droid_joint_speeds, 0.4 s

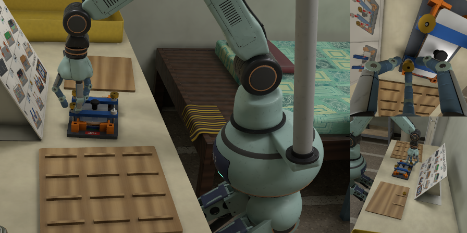R joints 5 18 99 1 51 -166, 474 -41 70, 1 0 -100, -94 33 -1, 34, tips 0 -25 147, 21 13 146, -21 12 147. Torso joints 152. Base. Camera 607 1414 837, -25 -85 -47, -97 23 11

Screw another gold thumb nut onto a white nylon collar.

[0.00, 0.00, -0.01, 0.00, 0.01, 0.01, 0.83, 0.000, 0.016, -0.002, -0.010, -0.005, 0.000, 0.014, -0.009, 0.000, 0.000, 0.000, 0.000, 0.000]
